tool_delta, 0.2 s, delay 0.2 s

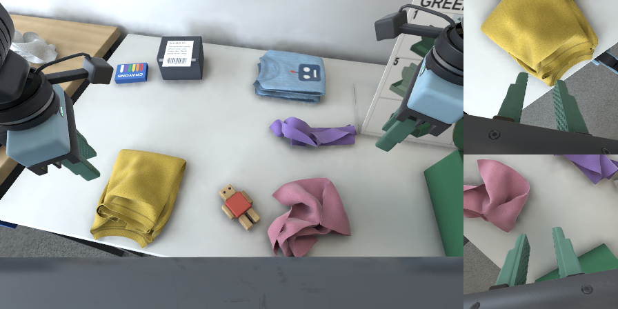R 244 282 210, -1 100 0, 56 0 83, 28. L -225 311 176, 0 100 0, 42 0 -91, 31. Base. Head 0 58. Camera 1252, 0 85 52, 100 0 0

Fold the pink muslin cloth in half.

R500500500500500500500 L500500500 B472438447
